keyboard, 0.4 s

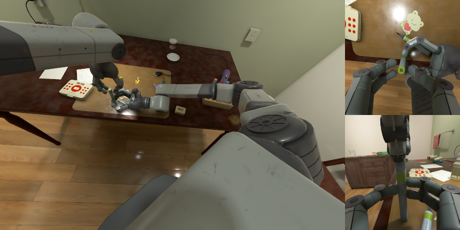R -223 504 386, -100 1 3, 3 0 100, 10, tips 0 -14 128, 12 13 130, -12 13 130. L -212 437 384, -9 100 2, 100 9 -2, 21, tips 0 20 145, 12 -19 147, -12 -18 146. Camera 582, 12 84 53, 99 -14 0

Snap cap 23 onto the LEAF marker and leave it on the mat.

R> x10 L> w1 x1
